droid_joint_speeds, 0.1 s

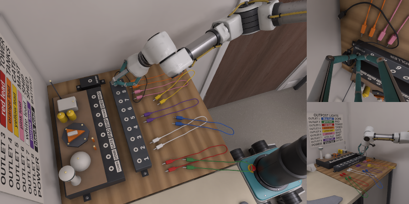R joints 33 47 -38 88 26 -72 -51, 689 -496 62, 47 -29 -83, 26 95 -19, 2, tips 0 -11 199, 1 1 197, -8 7 199. Torso joints 422. Base. Camera 756 39 802, -20 -47 -86, -95 32 5

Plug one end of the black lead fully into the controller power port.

[-0.06, 0.20, 0.00, 0.04, 0.37, 0.32, -0.54, 1.00, 0.000, 0.000, 0.000, 0.000, 0.000, 0.000, 0.000, 0.000, 0.000, 0.000, 0.000, 0.000, 0.00]
